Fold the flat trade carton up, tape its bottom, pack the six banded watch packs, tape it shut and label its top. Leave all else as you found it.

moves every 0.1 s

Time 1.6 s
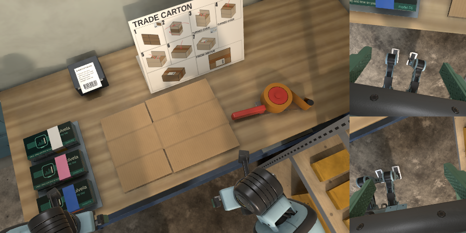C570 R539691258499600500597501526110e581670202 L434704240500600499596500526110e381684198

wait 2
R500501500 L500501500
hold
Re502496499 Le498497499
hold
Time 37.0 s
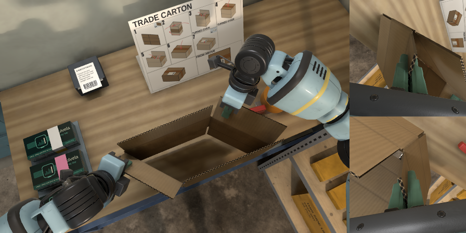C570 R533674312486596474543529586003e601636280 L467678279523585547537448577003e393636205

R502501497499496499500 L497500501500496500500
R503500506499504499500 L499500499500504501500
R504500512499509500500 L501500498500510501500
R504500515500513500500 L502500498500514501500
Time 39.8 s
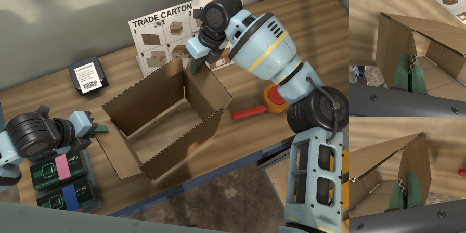C570 R512674346474595484580530552003e576636298 L450677302545584530570446547003e367639236

hold
hold
hold
hold
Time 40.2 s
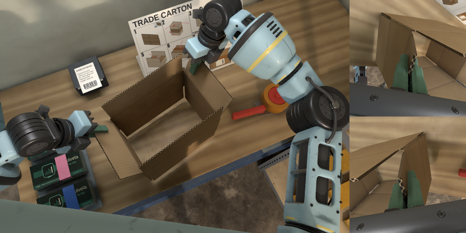C570 R512675347474595483580530552003e576636298 L449678302545584530570446547003e367639235

hold
R500507500500500500500 L500507500500500500500
R500515500 L500515500
R500517500 L500517500
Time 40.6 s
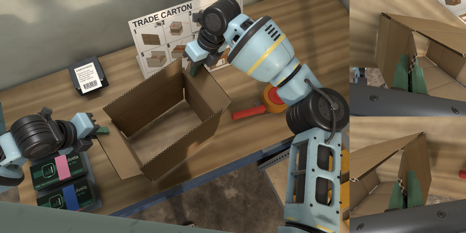C570 R512679347475595484580530552003e576637298 L449682302544585530570447547003e367641235

R501514500500500500521 L500514500
R500509500 L500508500
L499504499
hold
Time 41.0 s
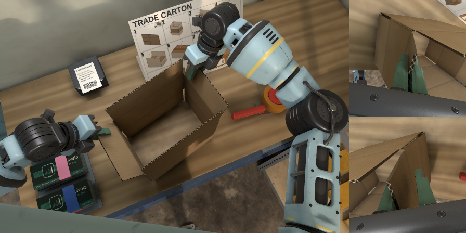C570 R512682347475595484580530552024e576639298 L450684302545584531570446546003e367643235

R501500497499500500536
R508496478499499501500
R515492459
R519490450500500502500e547498481
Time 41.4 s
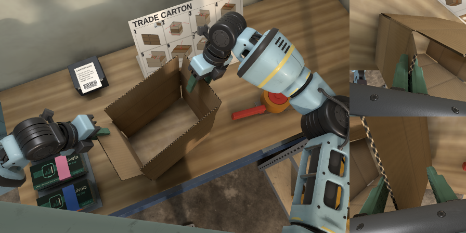C570 R516680335474595483579531553060e586640295 L449684302545584531570446546003e366643235

R515491451499500501500e540496481
R501493464500500499500 L500504500
R486496479501500498500
R481501487
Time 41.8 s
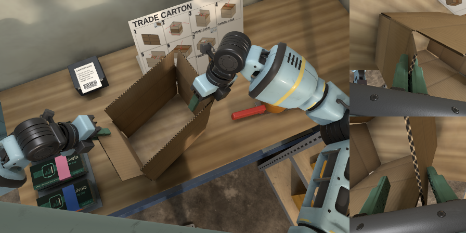C570 R515678321475596485580529553060e595639291 L449684302545584530570446546003e366643235

R482506489
R484511489499499500500
R484514489
R484518489
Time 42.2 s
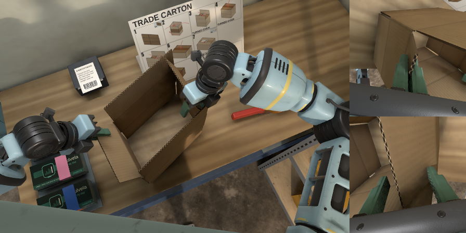C570 R510681318476596486580528553061e592640292 L449684301546585528572447545003e367643235

R486520489
R489518491497499503500
R493519493495499505500
R496518495493499507500
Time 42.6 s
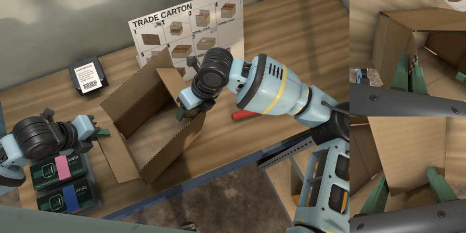C570 R507684316473595485579531553060e591642292 L449684301546584528572446545003e367643235

R498517496491499509500 L500505503500496500521
R498516497492499507500
hold
hold
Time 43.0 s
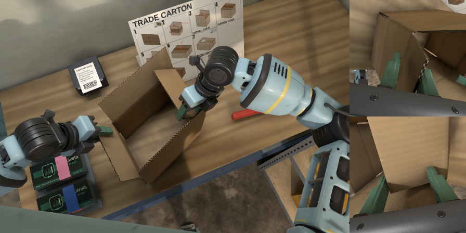C570 R507684316467592481577538552060e593644291 L449685301545584529570446547024e367643235

R499517496495500503500 L502498502499499501540
R501515497490499510500 L511487505496500506540
R502512498485499516500 L521474508493500512540
R503511499483500519500 L527469509491500515540
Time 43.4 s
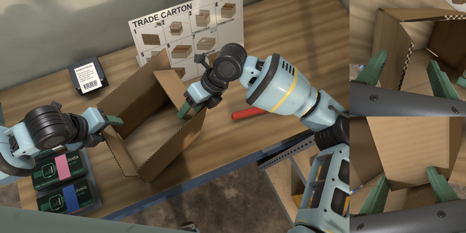C570 R507683317457586474571550549062e596646290 L454680303537590524575456550065e373638243

R504512500485500518500 L528471511491500514540e545464536
R502514499489500511500 L532480518494500509530e546473531
R500514498494500505500 L537490524497500505500
L535502524497500504500
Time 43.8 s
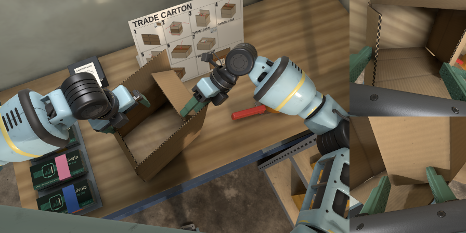C570 R508682317443574464561568542058e598650287 L469671311522596514580474553110e393627257

L531511521497500506500
L528521519496500507500
L525527518495500507500
L520532515495500507500
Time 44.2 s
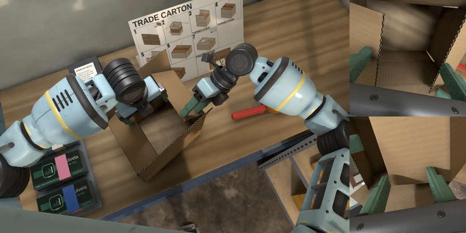C570 R508682317443574464561568541058e598650287 L479678317512599507583486555110e413628265

L516533512496500507500
L512533509496500506500
R500511501500498502500 L509533507497499505500
R506500506507490509500 L506529505498499503500
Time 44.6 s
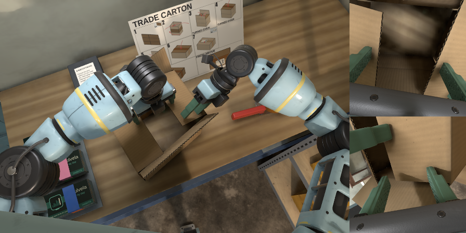C570 R509683316443574463559568544060e598651287 L483687320499600501584500555110e427632267

R513490512514483517500 L505527504
R518482517518480521500e511499493
R521478516519479521504 L499518502
R522476512520479521500 L498506500501499499500
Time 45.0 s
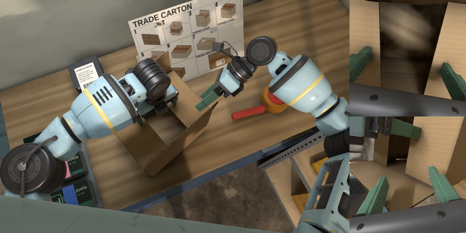C570 R517675323433565464520563575064e603651284 L484693321499600500584501555110e428635268

R523481508520479520500
R525484507519479520500
R526486506519478520500
R524490499520478520500
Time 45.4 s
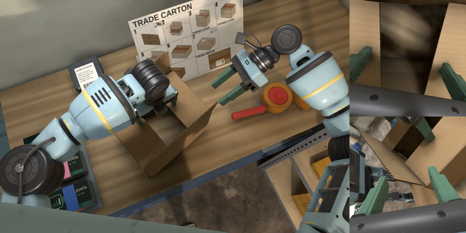C570 R528667325427555459477537590064e605652282 L484692320500600501583500555110e428635267

R520494489519479520500
R517498479519479520500
R514500475518480519500e516504484
R508501482511487512500 Le500499500
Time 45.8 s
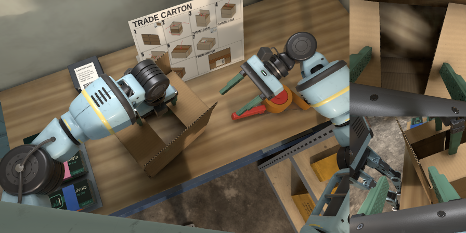C570 R535666316426546451446501584064e611655276 L484692320500600501583500555110e428635267

L499505500
R500501500
hold
hold
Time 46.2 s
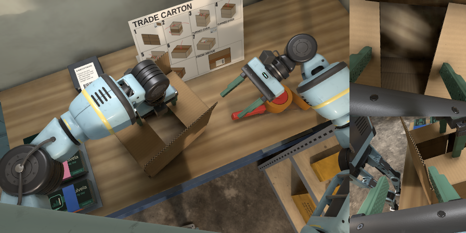C570 R536666316426546451444500583064e612655275 L484692320500600501583500555110e428634267

hold
R500501501
R500502501
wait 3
R495500515502493502500
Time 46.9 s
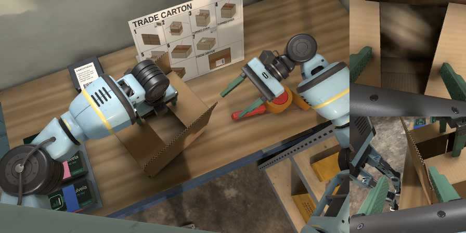C570 R536667316426546451444500583064e611655275 L484692320500600501583500555110e428634267

R488500525503488503500
R479506512502490502500
R474513493501495500472
R475515483501498500500
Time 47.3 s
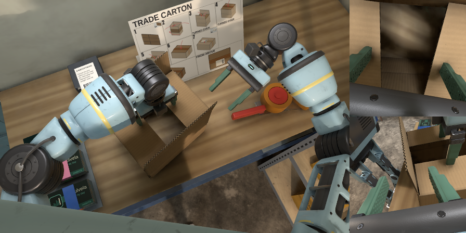C570 R528669320432545443434496575064e600658284 L484693321500600500583500555110e428634267

R478515482
R480514483
R482513485
R489508491
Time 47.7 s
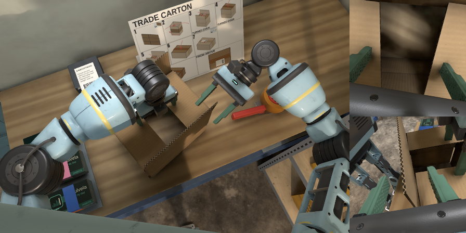C570 R520674313432546443434495575062e601662282 L484693320500600500583500555110e428634267

R497503498500500500460
R500500500500500500460
hold
hold
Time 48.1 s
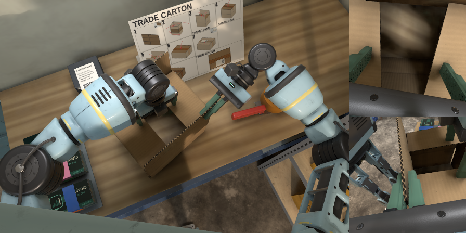C570 R518675312432546443434495575003e601663282 L484693320500600500583500555110e428634267

hold
hold
R500501501498500499500
R497501505491500492500e488495511
R493502509483500485500e475493519
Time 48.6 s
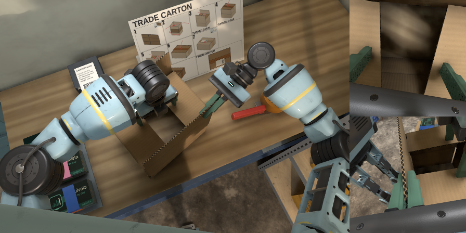C570 R517675312434546441434502575003e599662284 L484693320500600501583500555110e428634267

R490504512478500481500e466494522
R490505512477500480500
R490507511477500480500
R491508510478500481500
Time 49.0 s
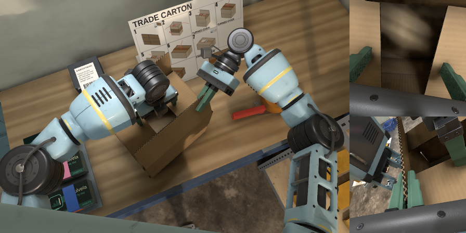C570 R513677318447541426440543567003e583659293 L484693320500600501583500555110e428634267

R493508508482500485500
R495507505487500489500e478494508
R496507503489500491500e484486508
R497506503490501492519e485482508
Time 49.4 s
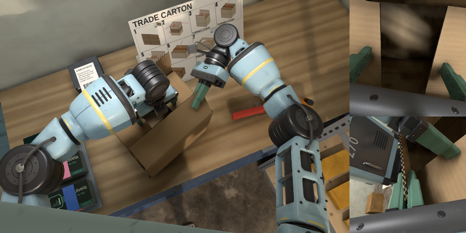C570 R510679320454534418451567555003e572656297 L484693320500600500583500555110e428634267

R498504502494501495500e491488504
hold
hold
R498503502502500502540
